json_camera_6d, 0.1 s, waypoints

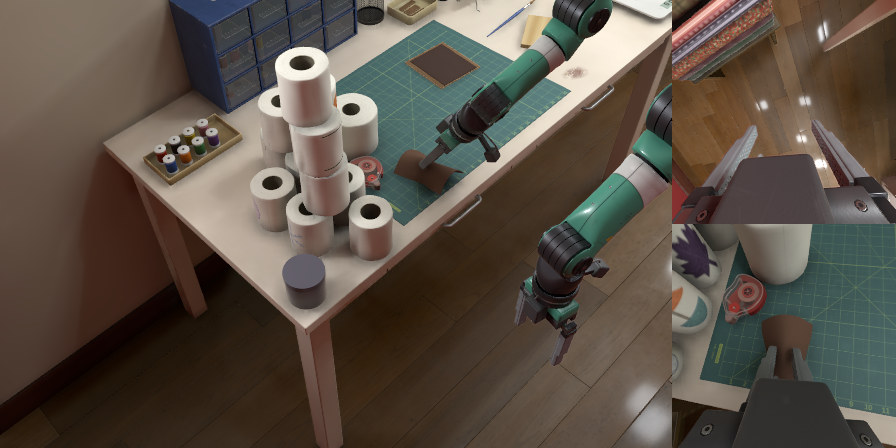R 207 -142 1573, -38 38 85, 67 -51 53, 22. L 342 193 1195, 6 64 77, -50 -65 58, 80. Base. Camera 1923, -5 -64 -77
{"right": {"position": [0.207, -0.142, 1.573], "rotation": [-0.634, -0.771, 0.059, 0.674, -0.514, 0.530], "gripper": 0.022}, "left": {"position": [0.342, 0.193, 1.195], "rotation": [-0.865, 0.414, -0.282, -0.498, -0.648, 0.577], "gripper": 0.080}, "base": [0.000, 0.000, 0.000]}

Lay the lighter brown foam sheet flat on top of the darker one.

{"right": {"position": [0.209, -0.165, 1.566], "rotation": [-0.592, -0.806, 0.024, 0.665, -0.472, 0.578], "gripper": 0.022}, "left": {"position": [0.342, 0.193, 1.195], "rotation": [-0.866, 0.413, -0.283, -0.498, -0.648, 0.577], "gripper": 0.080}, "base": [0.000, 0.000, 0.000]}
